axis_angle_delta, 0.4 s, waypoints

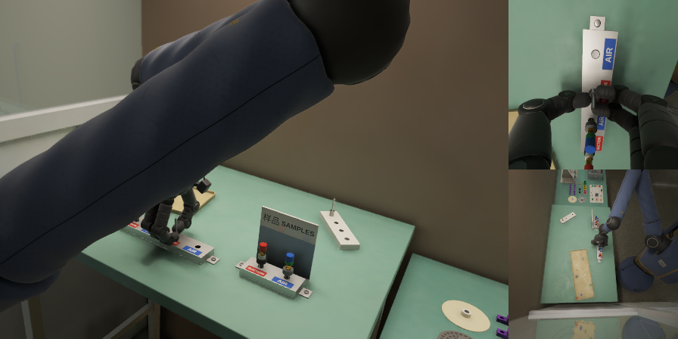R 379 -567 21, 1 0 -100, -69 72 -1, 2, tips 0 -14 159, 15 12 160, -15 8 159. Base. Camera -394 -479 501, 88 -30 -37, -28 -95 9

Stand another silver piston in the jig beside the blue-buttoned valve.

position: 0.0 0.0 1.9; gripper: 1.2; thumb: 0.0 -0.6 0.0; index: 0.0 0.6 0.0; middle: 0.0 0.6 0.0
base: 0.0 0.0 0.0
